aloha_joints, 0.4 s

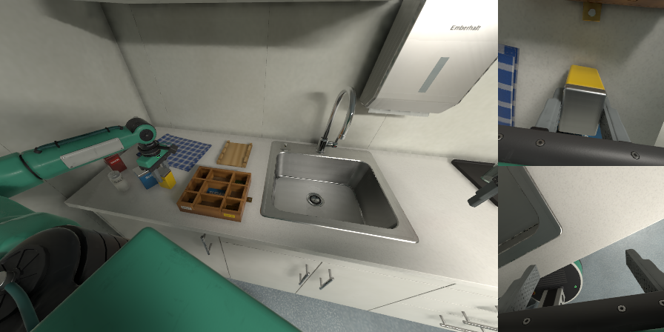R joints 105 58 -95 92 -82 97 -146, 611 -387 217, 0 0 -100, 0 -100 0, 110. L joints 106 103 -110 114 85 -87 -66, 374 585 66, 0 0 -100, -98 -21 0, 42. Torso joints 671. Base. Camera 127 42 558, 64 36 -68, 49 -87 0
[1.856, 1.793, -1.928, 1.997, 1.480, -1.518, -1.144, 0.38, 1.830, 1.007, -1.663, 1.600, -1.428, 1.693, -2.546, 1.00, 0.671, 0.000, 0.000, 0.000]

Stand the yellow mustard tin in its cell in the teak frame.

[1.924, 1.759, -1.838, 2.091, 1.553, -1.664, -1.001, 0.29, 1.831, 1.007, -1.663, 1.598, -1.427, 1.695, -2.547, 1.00, 0.670, 0.000, 0.000, 0.000]
